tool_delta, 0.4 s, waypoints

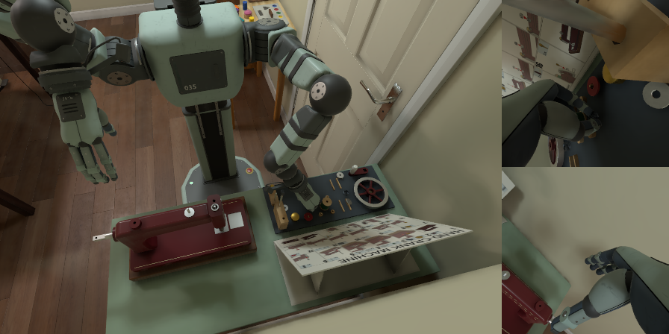R -248 370 262, 0 100 0, 24 0 -97, 81, tips 13 -10 103, 18 89 104, 3 90 105, -11 90 102. L 201 821 364, 29 92 26, -58 -5 81, 1, tips 13 -31 104, 13 -51 105, 6 -37 57, -8 -35 50. Base. Camera 849, 0 85 53, 100 0 0

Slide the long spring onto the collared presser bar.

R500500500 L484549362501545500499t501496499i500503499m500500500r500500500 B500500500
